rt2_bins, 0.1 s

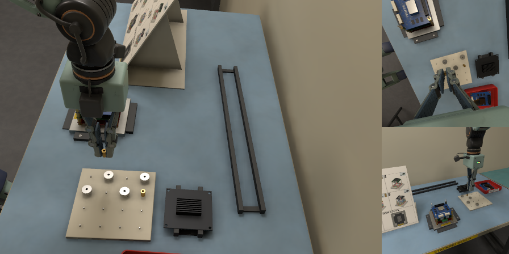R 467 -51 124, 0 0 -100, 100 0 0, 8. Base. Camera 585 -499 675, 6 68 -73, 100 1 9

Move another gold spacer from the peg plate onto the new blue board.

0 128 146 130 128 128 128 255 128 128 128
